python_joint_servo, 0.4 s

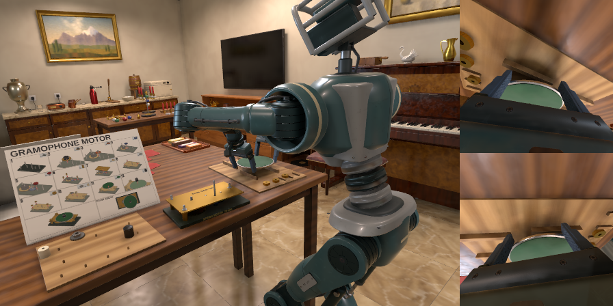R joints 91 39 -107 88 -72 62 -57, 497 -140 848, -6 33 -94, -99 -15 1, 96. L joints 91 26 -107 95 93 -54 167, 471 17 851, 6 -33 -94, 98 17 0, 96. Torso joints 358. Base. Camera -441 803 1272, 76 -59 -28, -63 -78 -6
right.servo_j([1.581, 0.680, -1.869, 1.527, -1.248, 1.083, -0.996])
right.gripper.move(0.096)
left.servo_j([1.587, 0.454, -1.867, 1.662, 1.632, -0.947, 2.919])
left.gripper.move(0.096)
torso.move(0.358)
base.move(0.000, 0.000, 0.000)

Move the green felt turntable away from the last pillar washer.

right.servo_j([1.582, 0.715, -1.892, 1.636, -1.280, 1.044, -0.958])
left.servo_j([1.834, 0.369, -2.205, 1.787, 1.779, -0.652, 3.012])
torso.move(0.362)
